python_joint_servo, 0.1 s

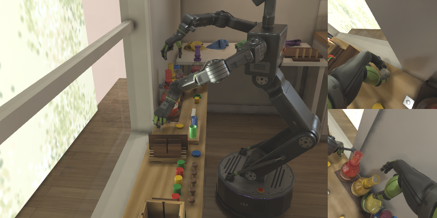R joints 106 -13 -89 61 -96 63 -146, 495 242 324, 2 2 -100, 71 71 3, 73, tips 15 2 125, 24 90 126, 6 91 125, -10 40 62, -21 39 56. L joints 82 78 -112 99 41 -66 121, 432 534 37, 13 -4 -99, -25 -97 0, 19, tips 15 -29 125, 24 -62 126, 6 -63 125, -10 -41 66, -21 -39 60. Torso joints 385. Base. Camera -291 1777 825, 44 -79 -44, -88 -47 -4
right.servo_j([1.857, -0.229, -1.545, 1.064, -1.670, 1.092, -2.544])
right.gripper.move(0.073)
right.move_thumb(0.015, 0.002, 0.125)
right.move_index(0.024, 0.090, 0.126)
right.move_middle(0.006, 0.091, 0.125)
right.move_ring(-0.010, 0.040, 0.062)
right.move_little(-0.021, 0.039, 0.056)
left.servo_j([1.429, 1.354, -1.962, 1.734, 0.709, -1.160, 2.120])
left.gripper.move(0.019)
left.move_thumb(0.015, -0.029, 0.125)
left.move_index(0.024, -0.062, 0.126)
left.move_middle(0.006, -0.063, 0.125)
left.move_ring(-0.010, -0.041, 0.066)
left.move_little(-0.021, -0.039, 0.060)
torso.move(0.385)
base.move(0.000, 0.000, 0.000)

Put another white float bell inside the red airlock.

right.servo_j([1.870, -0.054, -1.553, 1.344, -1.690, 1.102, -2.437])
right.gripper.move(0.074)
right.move_index(0.024, 0.090, 0.125)
right.move_ring(-0.010, 0.040, 0.064)
right.move_little(-0.022, 0.039, 0.058)
left.servo_j([1.428, 1.353, -1.962, 1.734, 0.709, -1.161, 2.121])
left.gripper.move(0.003)
left.move_thumb(0.015, -0.029, 0.124)
left.move_index(0.024, -0.061, 0.126)
left.move_middle(0.006, -0.058, 0.125)
